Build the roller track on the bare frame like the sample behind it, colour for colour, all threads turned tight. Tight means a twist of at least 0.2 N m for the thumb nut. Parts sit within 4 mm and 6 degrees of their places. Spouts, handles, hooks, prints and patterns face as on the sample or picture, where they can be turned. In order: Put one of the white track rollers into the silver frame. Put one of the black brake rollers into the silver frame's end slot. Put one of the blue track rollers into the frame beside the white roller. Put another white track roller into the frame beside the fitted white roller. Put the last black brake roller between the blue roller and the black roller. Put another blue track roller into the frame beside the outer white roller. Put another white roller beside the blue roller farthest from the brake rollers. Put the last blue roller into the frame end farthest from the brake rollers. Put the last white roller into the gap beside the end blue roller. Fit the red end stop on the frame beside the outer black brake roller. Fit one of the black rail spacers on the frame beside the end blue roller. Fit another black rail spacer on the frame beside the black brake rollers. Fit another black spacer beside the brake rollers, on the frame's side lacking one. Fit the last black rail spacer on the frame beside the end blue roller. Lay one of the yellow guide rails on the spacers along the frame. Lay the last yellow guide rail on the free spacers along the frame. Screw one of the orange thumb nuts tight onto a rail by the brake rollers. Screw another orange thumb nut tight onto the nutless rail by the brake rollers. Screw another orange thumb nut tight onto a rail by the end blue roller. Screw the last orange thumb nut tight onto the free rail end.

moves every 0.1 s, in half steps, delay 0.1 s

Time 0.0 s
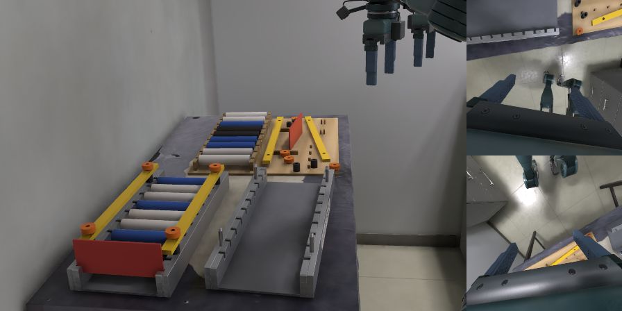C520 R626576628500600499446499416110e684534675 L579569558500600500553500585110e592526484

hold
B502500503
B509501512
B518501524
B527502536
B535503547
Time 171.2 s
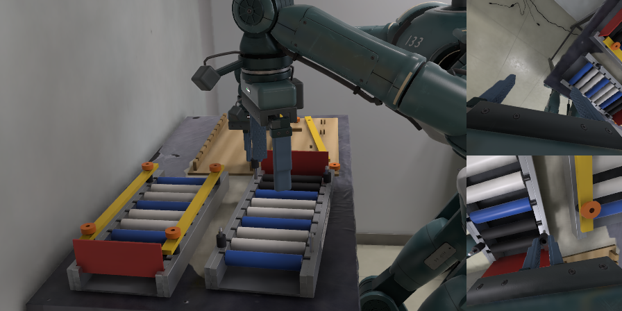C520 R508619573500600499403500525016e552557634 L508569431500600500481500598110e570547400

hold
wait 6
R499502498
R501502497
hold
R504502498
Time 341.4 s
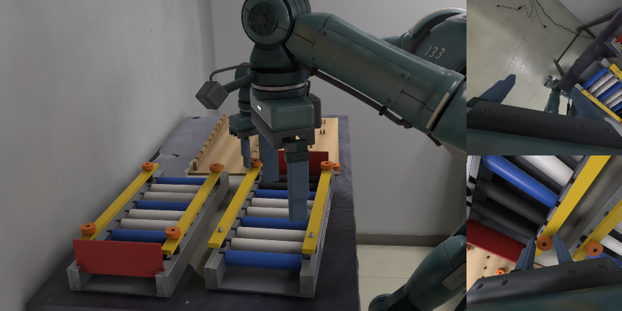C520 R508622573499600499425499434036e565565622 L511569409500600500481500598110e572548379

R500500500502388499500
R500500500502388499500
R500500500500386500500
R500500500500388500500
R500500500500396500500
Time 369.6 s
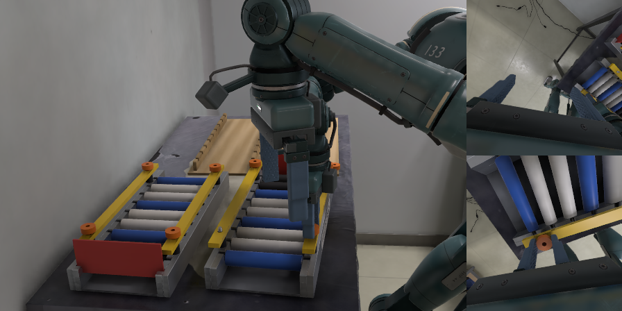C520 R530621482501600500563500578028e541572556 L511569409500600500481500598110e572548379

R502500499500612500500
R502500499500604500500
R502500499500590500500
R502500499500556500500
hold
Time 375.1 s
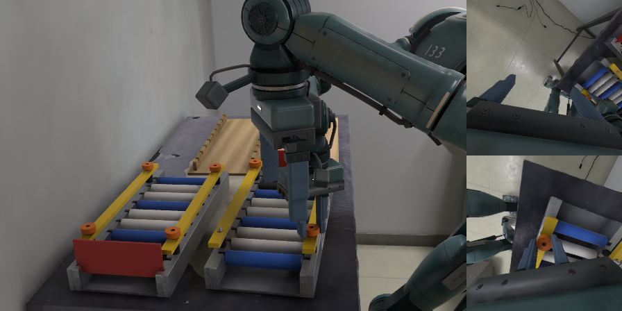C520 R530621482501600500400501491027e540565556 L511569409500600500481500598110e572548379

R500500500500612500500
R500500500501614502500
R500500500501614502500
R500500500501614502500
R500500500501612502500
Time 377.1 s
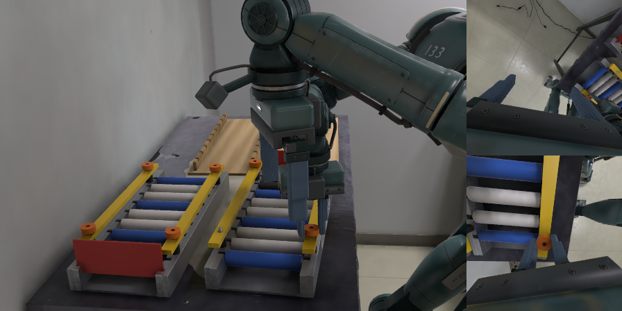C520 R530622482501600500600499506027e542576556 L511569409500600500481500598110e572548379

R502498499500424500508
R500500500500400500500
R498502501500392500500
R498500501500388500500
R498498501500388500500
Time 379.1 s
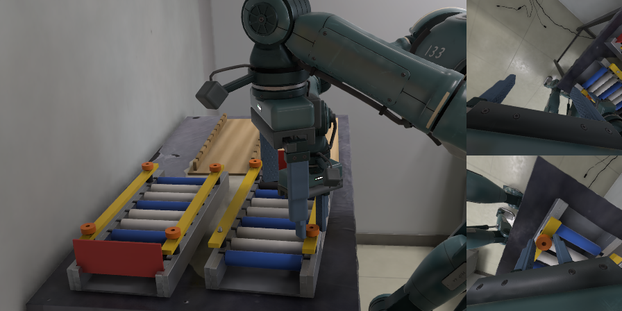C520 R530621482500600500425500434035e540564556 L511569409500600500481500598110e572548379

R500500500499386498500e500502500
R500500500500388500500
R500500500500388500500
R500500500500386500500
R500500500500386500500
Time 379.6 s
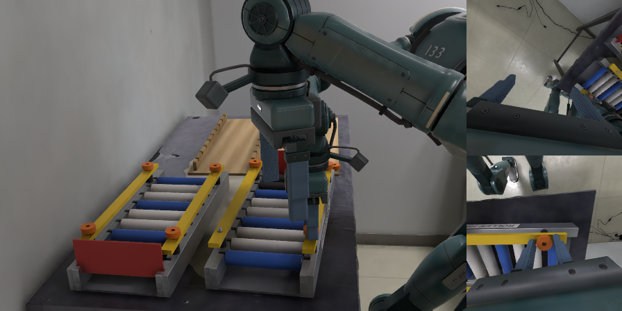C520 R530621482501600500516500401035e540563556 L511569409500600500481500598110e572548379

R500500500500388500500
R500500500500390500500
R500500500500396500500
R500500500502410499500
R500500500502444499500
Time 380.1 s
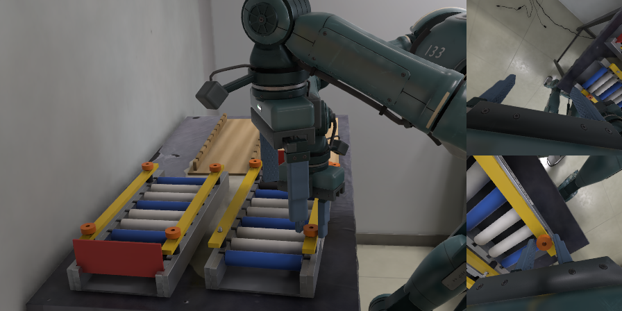C520 R530621482501600500591499458035e540561556 L511569409500600500481500598110e572548379

R500500500500484500486
R500500500500532500500
R500500500500572500500
R500500500500596500500e501512502
R500500500500608500500
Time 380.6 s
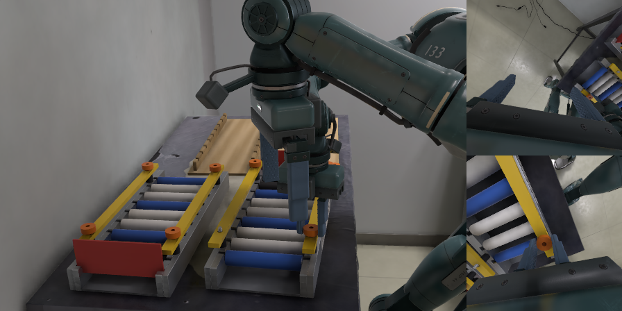C520 R530621482501600500582499443028e540562556 L511569409500600500481500598110e572548379

R500500500501612502500
R500500500501614502490
R500500500501614502500
R500500500501614502500
R500500500501612502500
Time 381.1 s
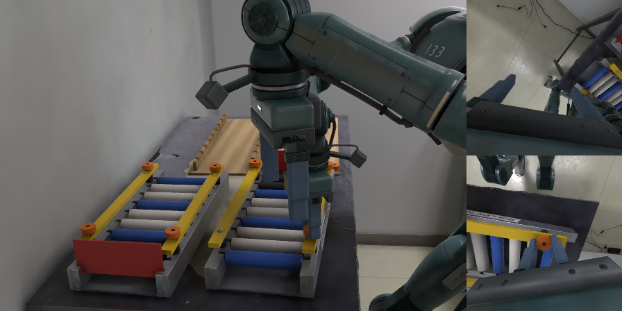C520 R530622482501600500495500400028e540564556 L511569409500600500481500598110e572548379

R500500500501612502500
R500500500501614502500
R500500500503614501500
R500500500503614501500
R500500500503614501500
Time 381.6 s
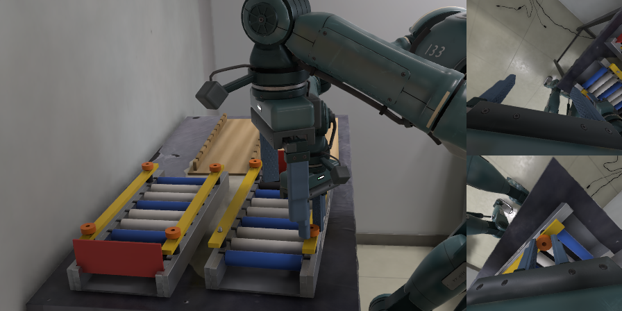C520 R530622482501600499413500451028e540565557 L511569409500600500481500598110e572548379

R500500500502614499500
R500500500500612500500
R500500500500612500500e502516499
R500500500500614500500
R500500500500614500500
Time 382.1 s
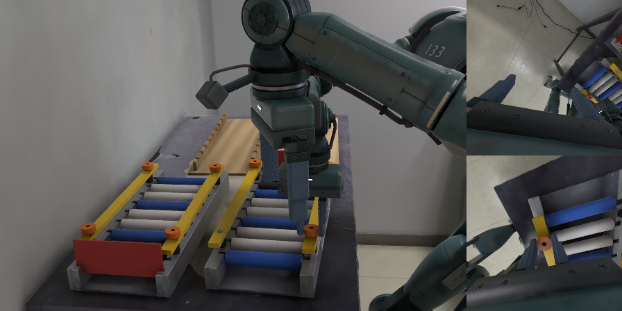C520 R530622482501600500413501549028e540568557 L511569409500600500481500598110e572548379

R500500500500612500500
R500500500500614500500
R500500500500614500500
R500500500502614499500
R500500500502612499500
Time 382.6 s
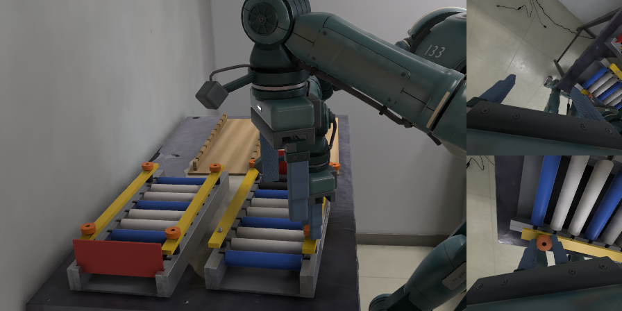C520 R530622482501600499496501600028e541570556 L511569409500600500481500598110e572548379

R500500500500612500500
R500500500500614500500
R502500499502614499500
R502500499502612499500
R502500499502604499500e504518495
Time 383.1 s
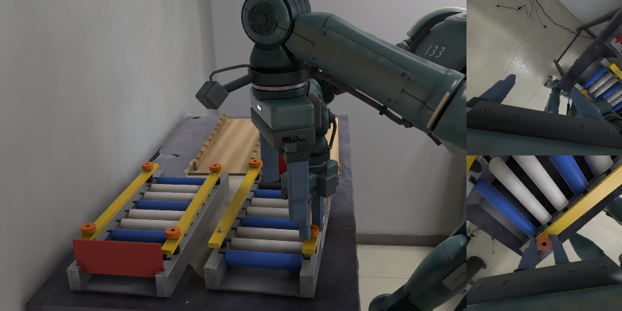C520 R530622482501600499583500556028e542573556 L511569409500600500481500598110e572548379

R502500499502590499500
R502500499502556499500
hold
hold
hold
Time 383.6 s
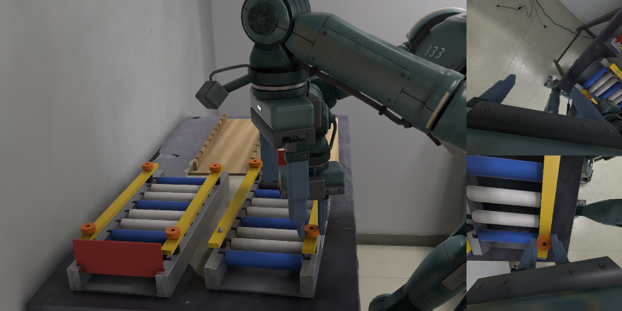C520 R530622482501600500600499506028e542576556 L511569409500600500481500598110e572548379

R502500499502464499510
R500500500502426499507
R500500500502400499500
R500500500500392500500
R500500500499388498500
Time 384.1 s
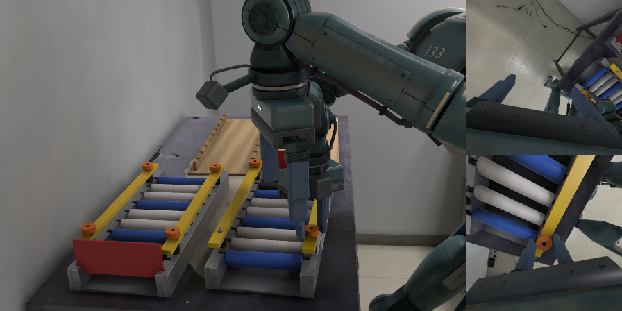C520 R530622482500600500577500564035e541572556 L511569409500600500481500598110e572548379

R501500502500386500500
R498500501500386500500
R498500501500388500500
R500500500499388498500
R500500500500386500500
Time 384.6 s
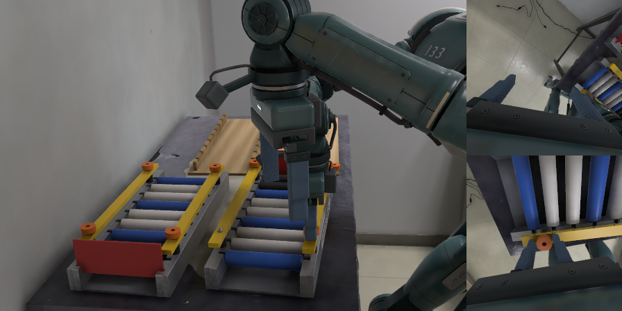C520 R530622482501600500496500600035e541569556 L511569409500600500481500598110e572548379

R500500500500386500500e500496500
R502500499500388500500
R500500500499388498500
R500500500500386500500
R498500501500386500500
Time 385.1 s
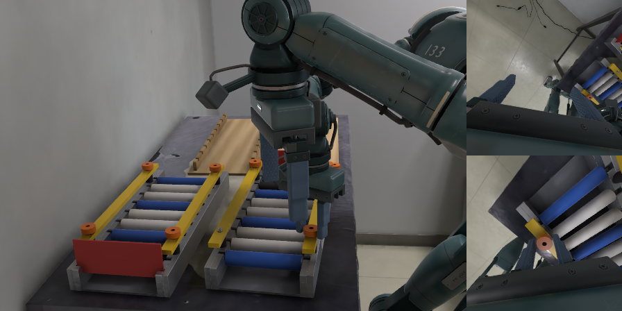C520 R530622482501600500413501549035e540567556 L511569409500600500481500598110e572548379

R500500500500386500500
R500500500499388498500
R500500500499388498500
R500500500500388500500
R500500500500386500500
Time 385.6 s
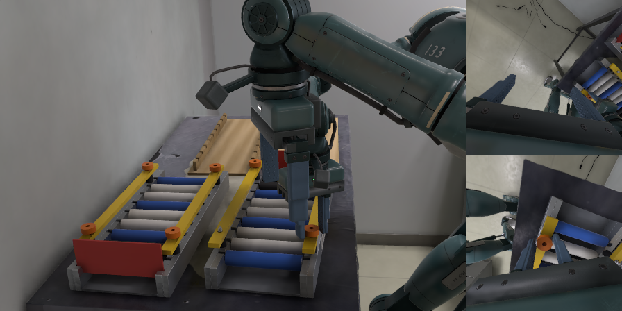C520 R530622482501600500413501451035e540564556 L511569409500600500481500598110e572548379

R500500500500386500500
R500500500500386500500e500500500
R500500500500388500500
R500500500500388500500
R500500500500386500500
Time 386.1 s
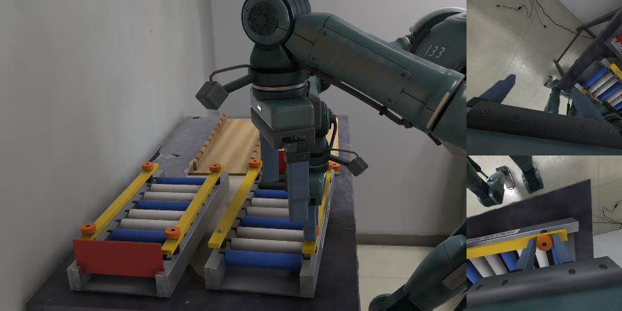C520 R530622482500600500496500400035e540563556 L511569409500600500481500598110e572548379

R500500500502386499500
R500500500502388499500
R500500500499388498500
R500500500499396498500
R498500501500410500500
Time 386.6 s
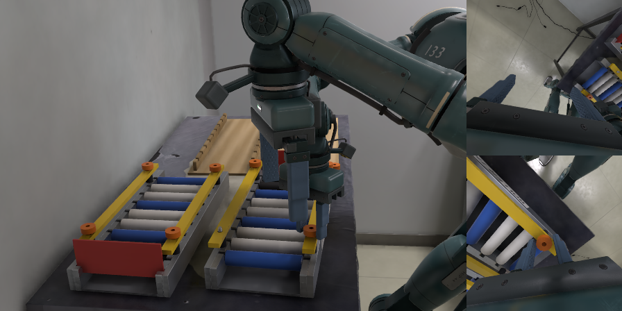C520 R530622482501600500583499444035e540562556 L511569409500600500481500598110e572548379

R500500500500446500500
R500500500500484500486
R500500500500532500500
R500500500500572500500
R500500500501598502500e501510502
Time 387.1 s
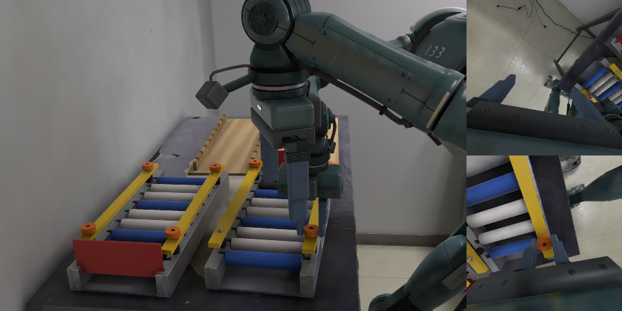C520 R530622482501600500591499458028e540561556 L511569409500600500481500598110e572548379

R500500500501608502500
R500500500501612502500
R500500500501612502490
R500500500501614502500
R500500500501614502500
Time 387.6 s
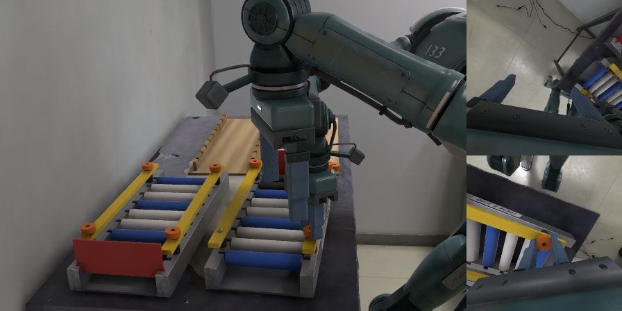C520 R530622482501600500516499401028e540563556 L511569409500600500481500598110e572548379

R500500500501614502500
R500500500500612500500
R500500500500612500500
R500500500500614500500
R500500500500614500500
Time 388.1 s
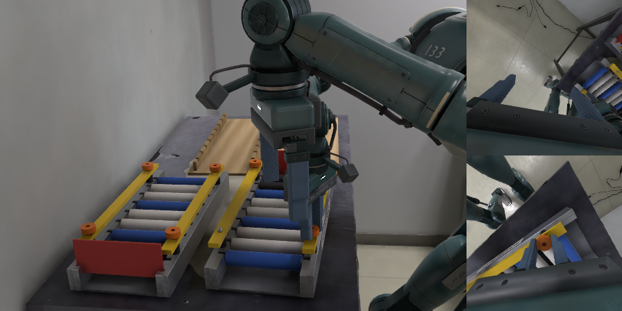C520 R530622482501600499424500434028e540565556 L511569409500600500481500598110e572548379

R500500500500614500500
R500500500502612499500
R500500500502612499500e502512499
R500500500501614502500
R500500500501614502500
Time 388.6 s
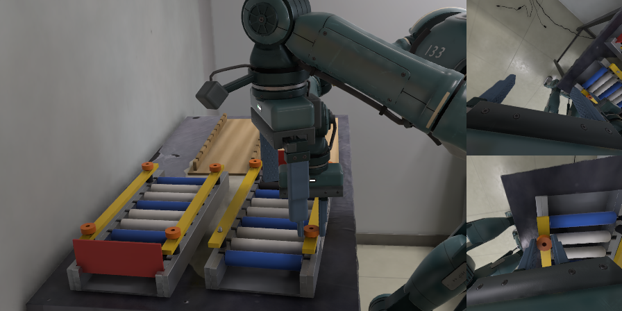C520 R530622482501600500405501530027e540567556 L511569409500600500481500598110e572548379

R501500502501614502500
R500500500501612502500
R500500500503612501500
R500500500503614501500
R500500500503614501500e504516498
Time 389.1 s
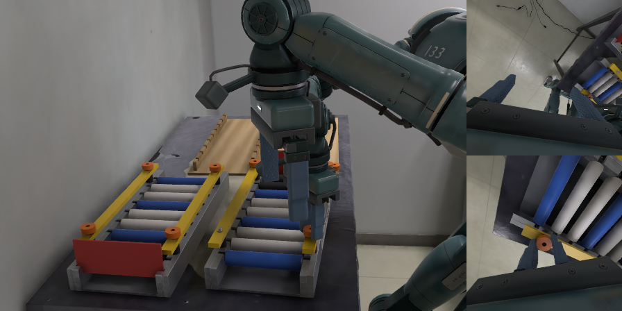C520 R530622482501600499476501597027e541569557 L511569409500600500481500598110e572548379

R502500499503614501500
R502500499502614499500
R502500499502612499500
R502500499502612499500
R502500499502612499500
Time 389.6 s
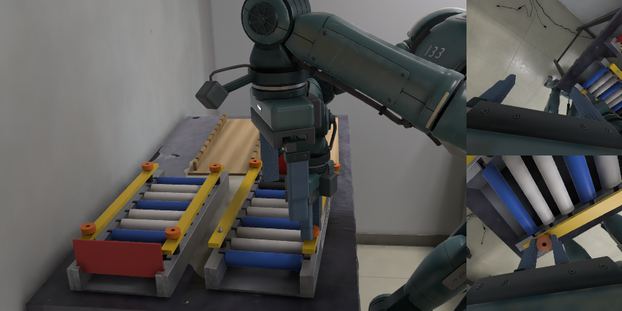C520 R530622482500600499570500572027e541573556 L511569409500600500481500598110e572548379

R502500499502604499500
R502498499502590499500
R502498499500556500500
hold
hold
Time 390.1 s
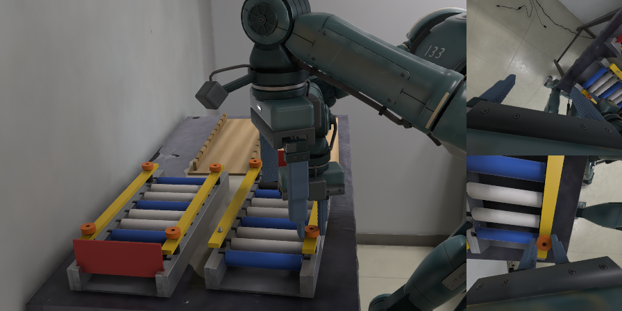C520 R530622482500600500600500507027e542575556 L511569409500600500481500598110e572548379

R502498499500500500500
hold
R502498499500494500510
R502498499500462500508
R500500500500428500500
R498502501500404500500
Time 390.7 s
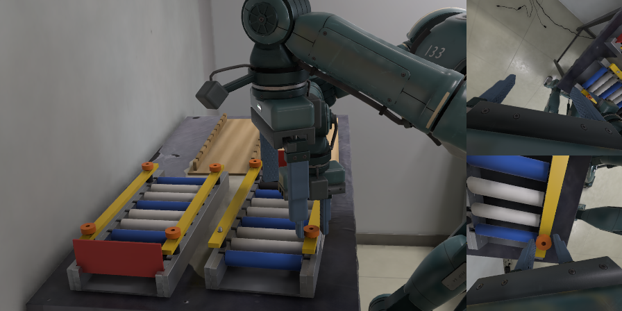C520 R530622482500600500595500531035e542574556 L511569409500600500481500598110e572548379

R498500501499392498500
R500500500502388499500
R500500500500388500500
R500500500500388500500e499494503
R498500501500386500500
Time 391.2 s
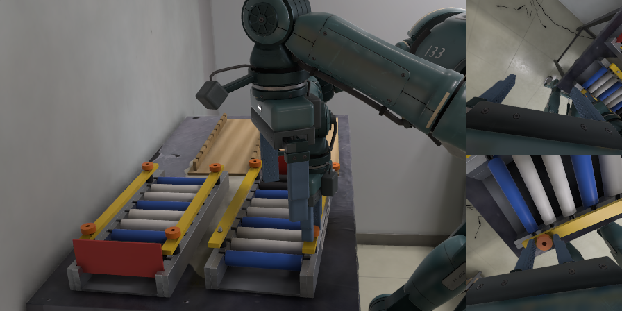C520 R530622482500600500526500597035e541570556 L511569409500600500481500598110e572548379

R500500500500386500500
R500500500499386498500
R500500500499388498500
R500500500500388500500
R500500500500386500500
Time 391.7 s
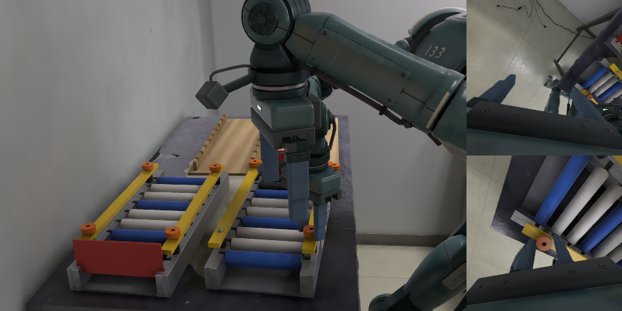C520 R530622482501600500431501573035e540567556 L511569409500600500481500598110e572548379

R500500500500386500500
R500500500500388500500
R500500500500388500500
R500500500499386498500
R500500500499386498500
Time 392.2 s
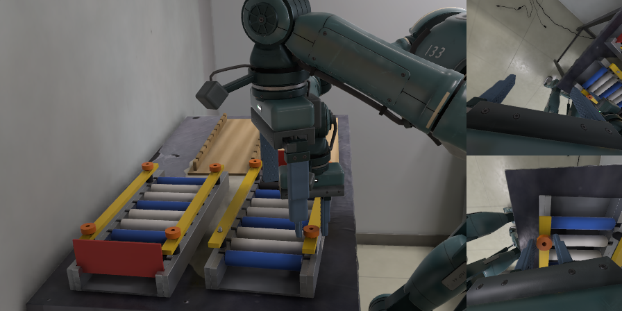C520 R530622482501600500402501479035e540565556 L511569409500600500481500598110e572548379

R500500500500386500500
R500500500500388500500e500500500
R500500500500388500500
R500500500500388500500
R500498500500386500500
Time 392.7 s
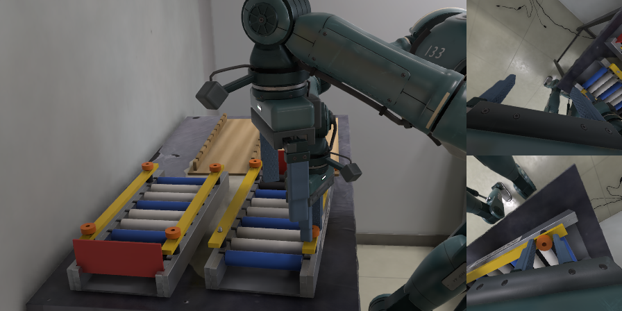C520 R530622482500600500466500406035e540564556 L511569409500600500481500598110e572548379

R500500500501386497500
R500500500502386499500
R500500500500386500500
R500500500499388498500
R500500500499390498500
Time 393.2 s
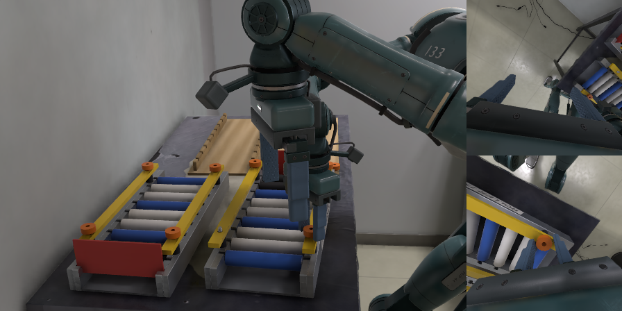C520 R530622482501600500563499422035e540562556 L511569409500600500481500598110e572548379

R500500500500396500500
R500500500500410500500
R500500500500444500500
R500500500500484500486
R500500500500532500500
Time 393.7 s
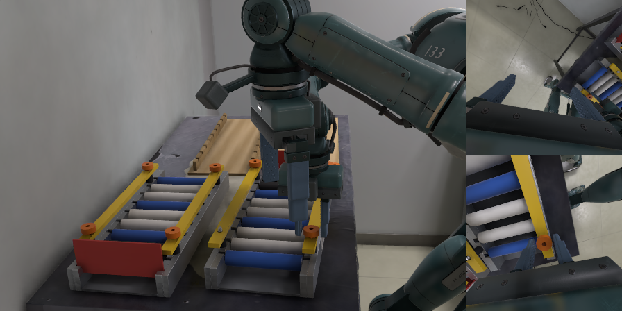C520 R530622482501600500596499473031e540561556 L511569409500600500481500598110e572548379

R500500500500568500500
R500500500500592500500e501512502
R500500500500604500500
R500500500501608502500
R500500500501610502490
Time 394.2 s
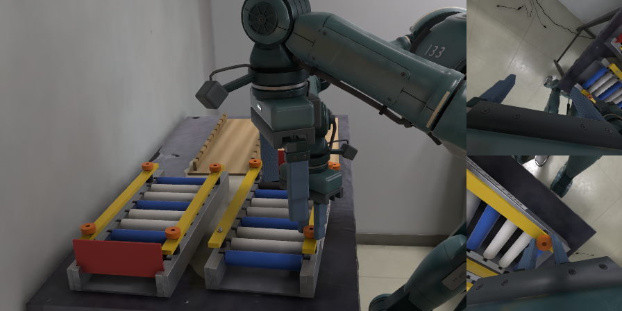C520 R530622482501600500548499412028e540563556 L511569409500600500481500598110e572548379

R500500500501610502500
R500500500501608502500
R500500500501608502500
R500500500503610501500
R500500500503610501500
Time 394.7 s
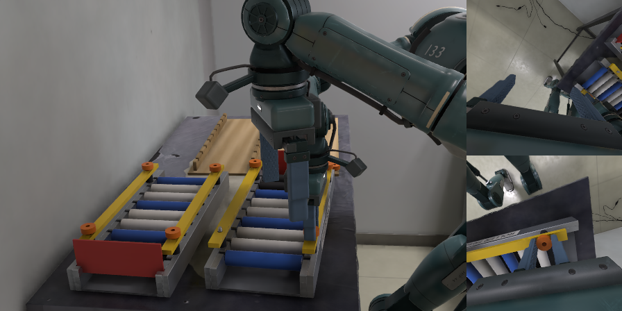C520 R530622482501600499453500412028e540564557 L511569409500600500481500598110e572548379

R500500500503608501500
R500500500503608501500
R500500500503610501500
R500500500502610499500
R500500500502608499500
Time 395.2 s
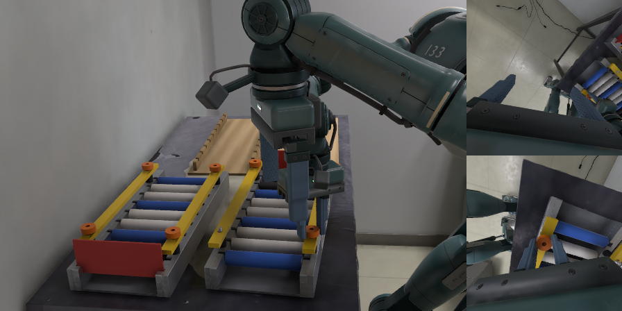C520 R530622482501600499401501490028e540565557 L511569409500600500481500598110e572548379

R500500500502608499500
R500500500500608500500e502514499
R500500500500602500500
R500500500502592499500
R500500500500580500500
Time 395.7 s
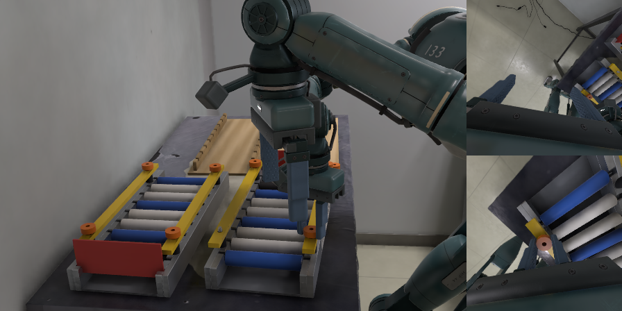C520 R530622482501600500431501573028e540568556 L511569409500600500481500598110e572548379

R500500500500572500500
R500500500500568500500
R500500500500568500500
R500500500500568500500
R500500500500486500500
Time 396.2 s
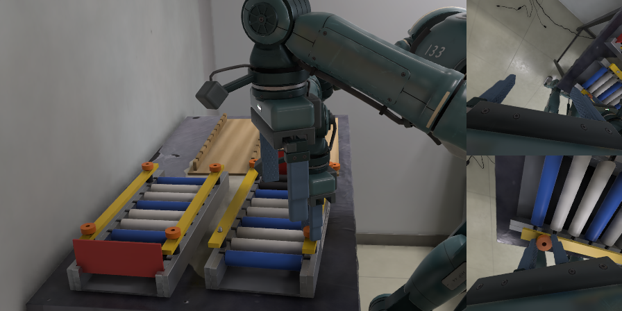C520 R530622482501600500486501599028e541569556 L511569409500600500481500598110e572548379

hold
hold
hold
hold
R500500500500510500500
R500500500500520500500
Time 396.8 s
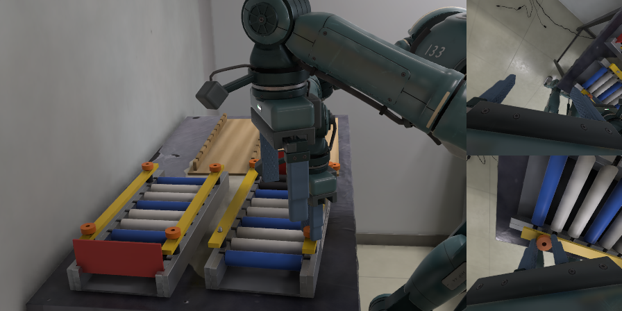C520 R530622482501600500469501595027e541569556 L511569409500600500481500598110e572548379

R500500500500518500500
hold
hold
R500500500500524500500
R500500500500544500500
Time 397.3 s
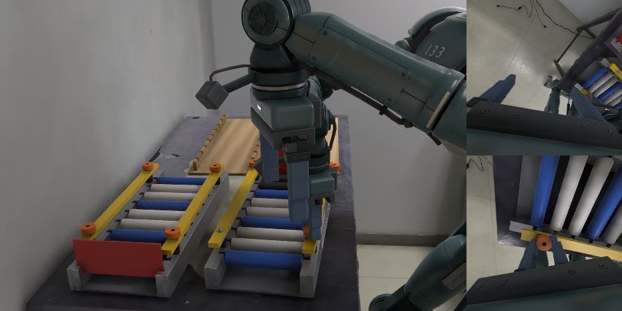C520 R530622482501600500479501598026e541569556 L511569409500600500481500598110e572548379

R500500500500536500500
hold
hold
hold
R500500500500502500511
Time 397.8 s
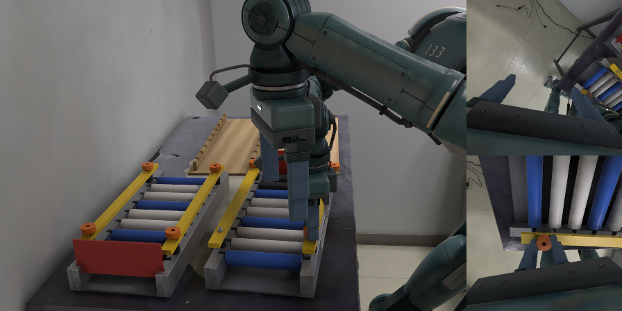C520 R530622482501600500498500600026e541569556 L511569409500600500481500598110e572548379

hold
hold
hold
R500494500
R500482500
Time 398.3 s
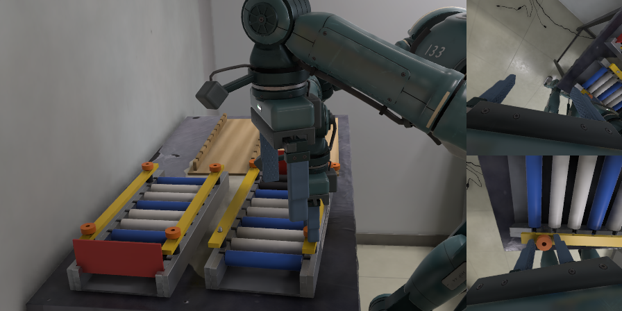C520 R530622482501600500499500600037e541569557 L511569409500600500481500598110e572548379

R503466510500496500500
R507448526500490500500
R513444550500480500504
R519454574500470500500
R524470591502464499500
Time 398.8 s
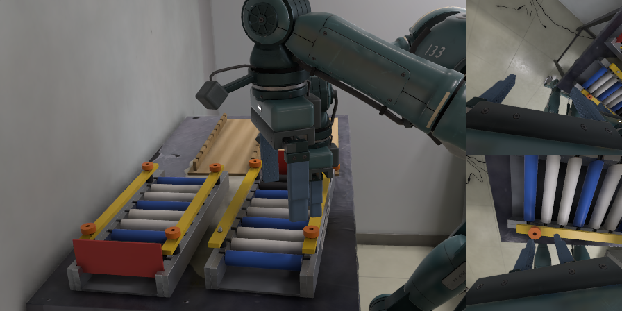C520 R532610492500600499485501599041e540564566 L511569409500600500481500598110e572548379

R525482596502462499500
R526488595499462498500
R525494593499462498500e522510591
R526498595502462499500
R526500595502462499500
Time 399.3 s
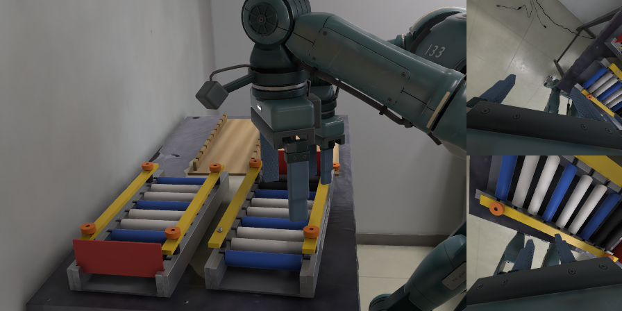C520 R539607517500600499453501588041e544564591 L511569409500600500481500598110e572548379

R525500593502462499500
R525500593501462497500
R525500593501462497500
R525500593500462500500
R525500593500462500500
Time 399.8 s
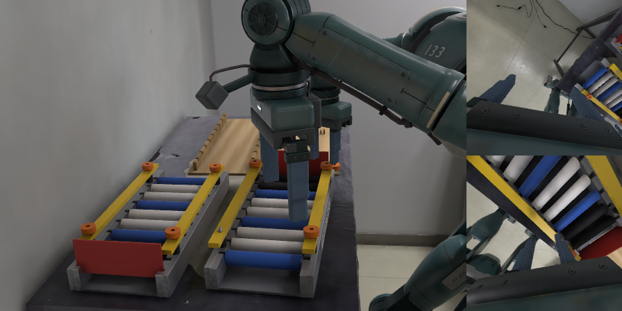C520 R546607541500600499425501567041e558564615 L511569409500600500481500598110e572548379

R525500593502462499500
R525500593502460499500
R525500593500460500500
R526500595500462500500
R525502593500462500500
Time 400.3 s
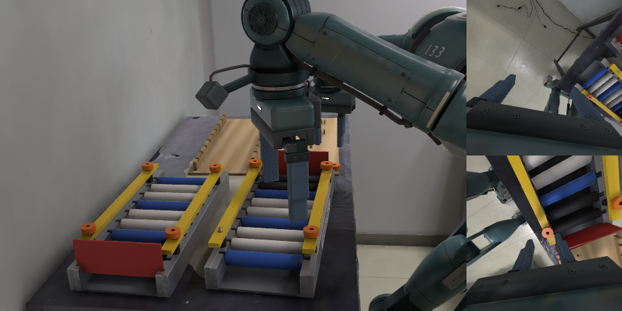C520 R553607568500600500406500534041e582563634 L511569409500600500481500598110e572548379

R525504593502462499500
R525508593502462499500
R525516593500460500500
R524526594500460500500
R524540591500462500500
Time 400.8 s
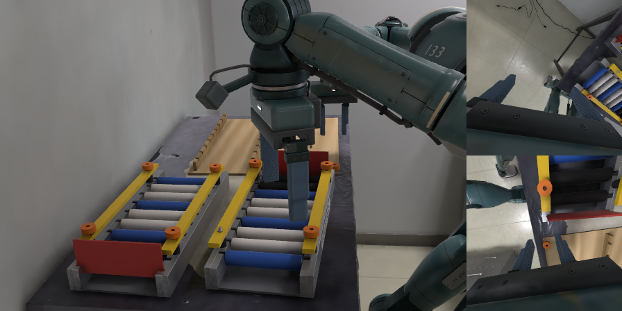C520 R559611590500600500400500503041e613559642 L511569409500600500481500598110e572548379

R522558583500466500500
R518574567500472500500
R512580543502482499500
R508568523502490499500
R504546507
